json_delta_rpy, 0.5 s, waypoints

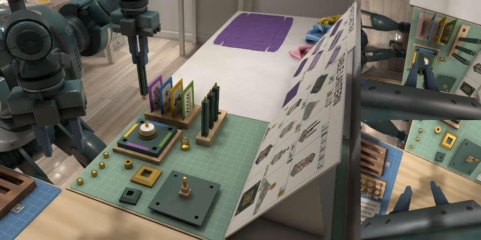R 375 -276 201, 0 0 -100, 82 58 0, 45. L 346 57 229, 0 0 -100, 100 -1 0, 15. Base. Camera 761 -589 563, -35 74 -57, 91 41 -3

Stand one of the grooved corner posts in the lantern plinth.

{"right": {"position": {"x": 0.0, "y": 0.1, "z": 0.4}}, "left": {"position": {"x": -13.1, "y": -9.2, "z": -65.0}, "rotation": {"roll": -0.3, "pitch": 0.3, "yaw": 0.6}, "grip": 0.09}}
